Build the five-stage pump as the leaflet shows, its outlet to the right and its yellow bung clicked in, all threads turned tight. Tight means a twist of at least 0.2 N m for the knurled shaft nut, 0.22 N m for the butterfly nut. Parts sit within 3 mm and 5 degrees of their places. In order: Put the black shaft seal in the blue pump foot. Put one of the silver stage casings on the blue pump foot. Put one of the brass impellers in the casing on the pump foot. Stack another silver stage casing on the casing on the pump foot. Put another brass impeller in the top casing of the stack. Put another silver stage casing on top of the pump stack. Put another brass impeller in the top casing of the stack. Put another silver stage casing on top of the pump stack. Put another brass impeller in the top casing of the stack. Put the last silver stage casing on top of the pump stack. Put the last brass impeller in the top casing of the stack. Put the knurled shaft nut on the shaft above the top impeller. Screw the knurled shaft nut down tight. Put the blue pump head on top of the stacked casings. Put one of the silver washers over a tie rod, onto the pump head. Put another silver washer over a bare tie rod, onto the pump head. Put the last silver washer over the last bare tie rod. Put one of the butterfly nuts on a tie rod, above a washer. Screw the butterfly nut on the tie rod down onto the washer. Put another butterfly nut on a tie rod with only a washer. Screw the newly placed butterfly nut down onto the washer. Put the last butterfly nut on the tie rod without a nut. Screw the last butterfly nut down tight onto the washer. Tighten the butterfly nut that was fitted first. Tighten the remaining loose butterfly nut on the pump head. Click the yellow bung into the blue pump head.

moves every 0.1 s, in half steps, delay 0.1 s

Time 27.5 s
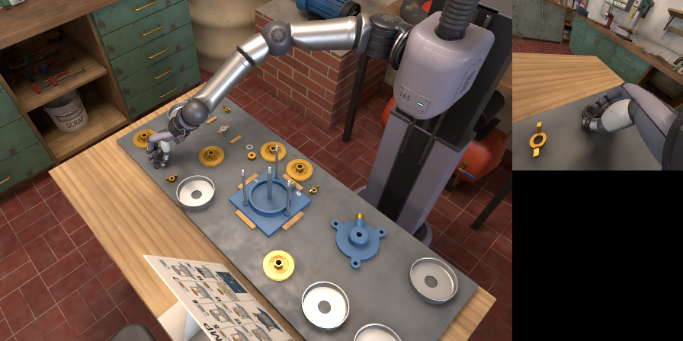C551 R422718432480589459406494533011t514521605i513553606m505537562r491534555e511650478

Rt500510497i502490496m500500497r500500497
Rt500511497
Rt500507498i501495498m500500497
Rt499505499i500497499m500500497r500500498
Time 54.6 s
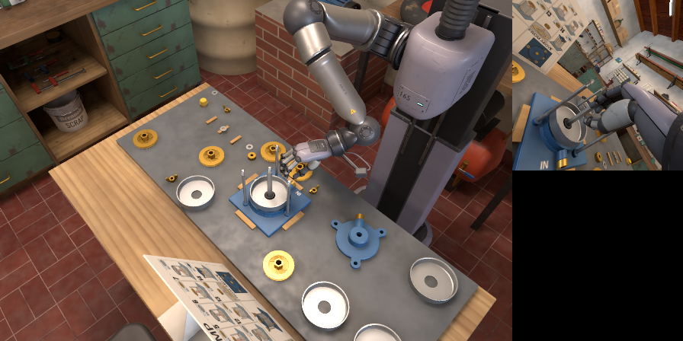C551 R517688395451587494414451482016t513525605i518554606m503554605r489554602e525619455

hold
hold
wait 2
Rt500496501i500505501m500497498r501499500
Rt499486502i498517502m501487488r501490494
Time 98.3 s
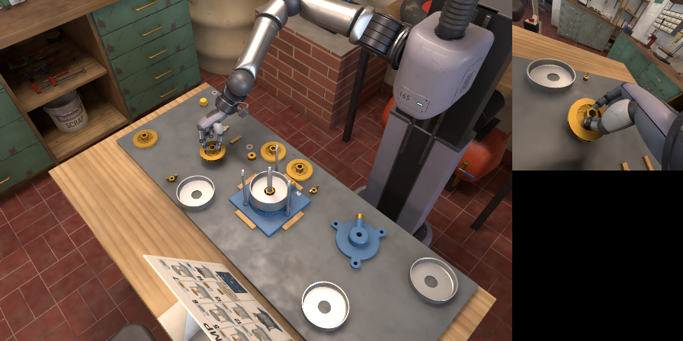C551 R464707436503593462401497485008t512524605i513552606m506538553r491536548e522643517

R548398450500448500500m500500501
R550400448500448502500
R552406446498448502500
R556418444498448500500i501492498
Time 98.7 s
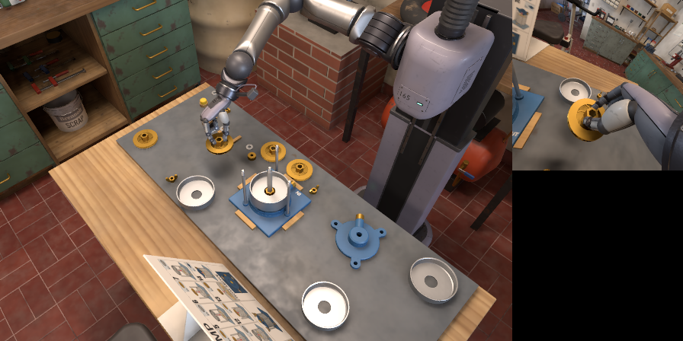C551 R471692428513593465409497459008t513524605i513552606m506538553r491536547e523641519

R558428440500448500500
R562442436500448500500
R564452434500448500500
R568464430500448500500
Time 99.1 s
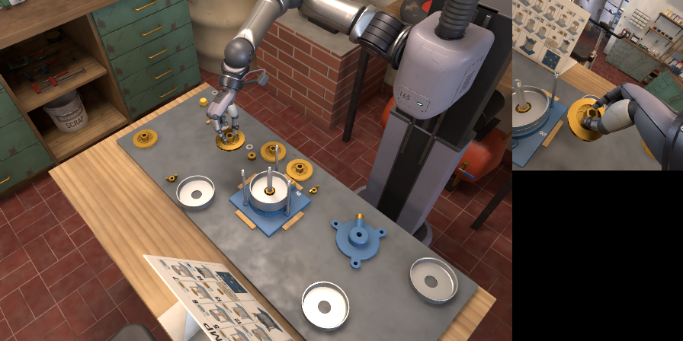C551 R481679418523593470426497432008t513524605i513552606m506538553r491536547e521634513

R570474428500448500500
R574486426500450500500
R576496424498450500500
R574504426498452500500
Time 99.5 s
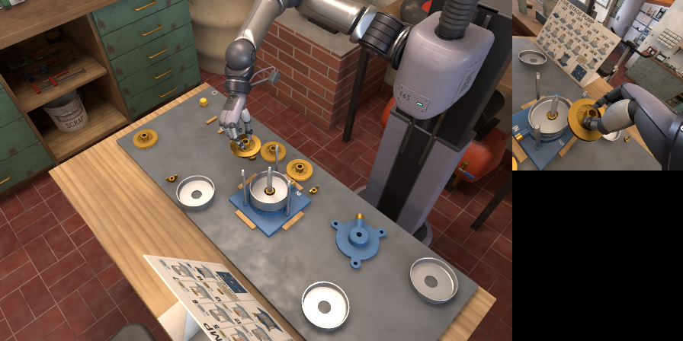C551 R490675409529593477445497416008t513524605i513552606m506538553r491536547e519631507

R566510432498458498500
R552510448500468498500
hold
R518502486
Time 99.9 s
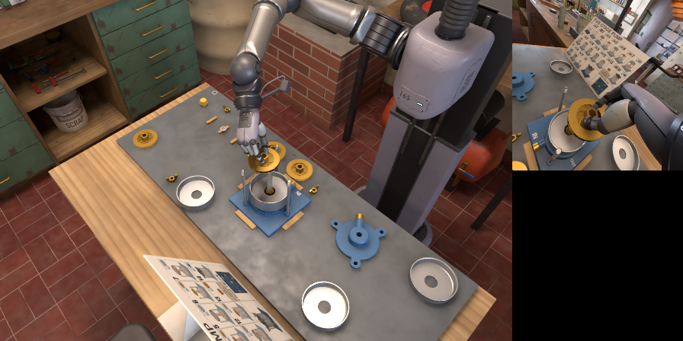C551 R501677398535593484466497406008t513524605i513552606m506538553r491536547e517630497

Re498508500
hold
hold
hold
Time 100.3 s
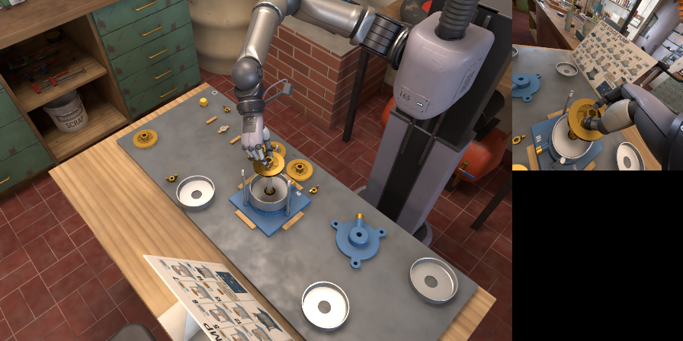C551 R503677396535592486470497405008t513524605i513552606m506538553r491536547e516631495

R502498500
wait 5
R502498502
hold
hold
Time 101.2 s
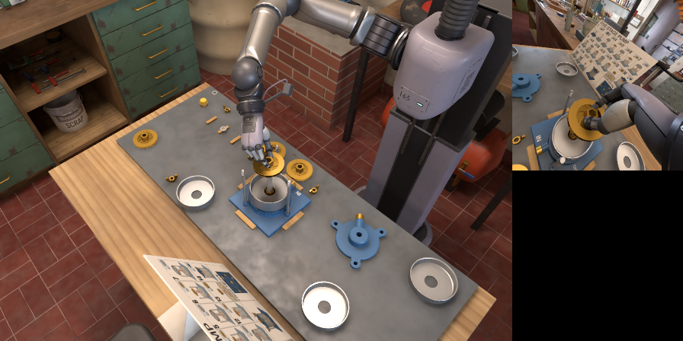C551 R503677397535592486470497405008t513524605i513552606m506538553r491536547e516631495

hold
hold
R506510500500504504500
R508522500500506506500
R508530500500506506500
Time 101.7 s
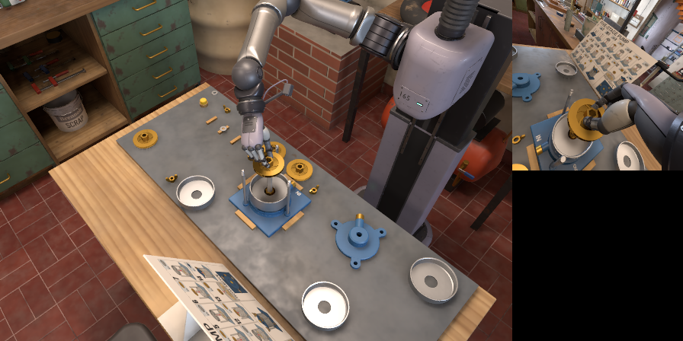C551 R503678397535593485469497405008t513524605i513552606m506538553r491536547e516631496

R506530500498506504500
R506528500
R504522500
R504514500
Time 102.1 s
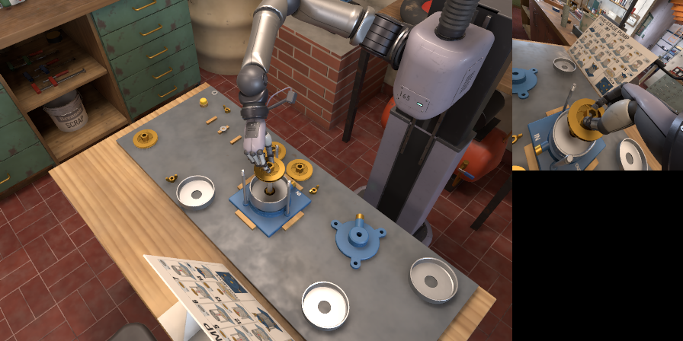C551 R503683397532593484466495406008t513524605i513552606m506538553r491536547e516631496

hold
hold
hold
hold
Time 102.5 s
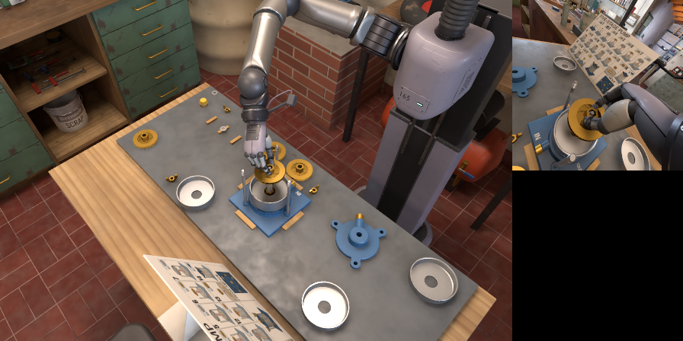C551 R503685397532593484466495406008t513524605i513552606m506538553r491536547e516632496

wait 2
R502524500
R502552500
R502580500
R502592500
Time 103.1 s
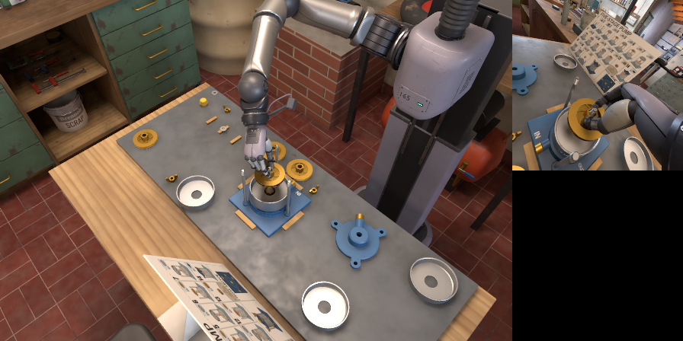C551 R503689397532593484466495406008t513524604i513552606m506538553r491536547e516633496

R502582500
R502562500
R502536500
hold
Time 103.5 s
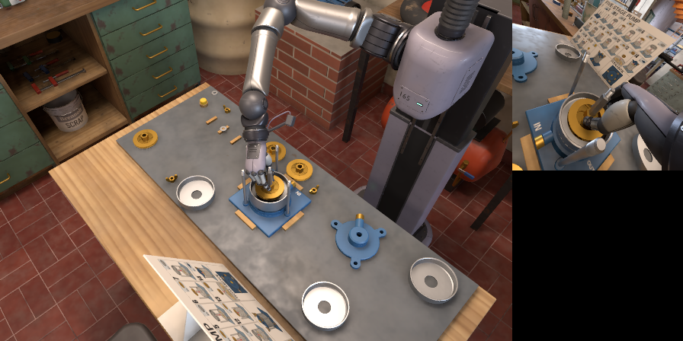C551 R503702397532593484466495406008t513524604i513552606m506538553r491536547e514637494

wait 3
Rt501505499i501494498
Rt500502500i500498500
Rt500499500i500501500
Rt500498500i500502500
Rt500497500i500503500
Rt500496500i500504500
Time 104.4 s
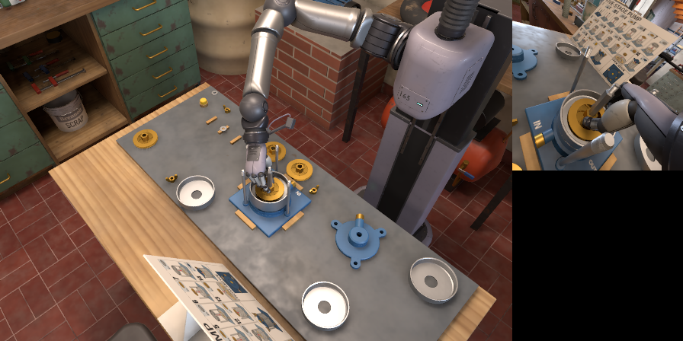C551 R503703397532593484466495406011t513522605i513554606m506538554r491536547e514637493

Rt500496500i500506500m500500503r500499503
Rt500498500i500504499m500499506r500498505
Rm500500505r500498506
Rm500500505r500499505
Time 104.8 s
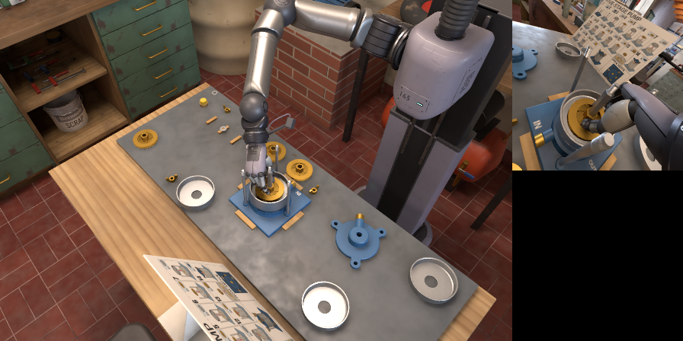C551 R503703397532593484466495406017t513519605i513559606m506537556r491535550e514637493

Rm500500504
hold
hold
R502480500
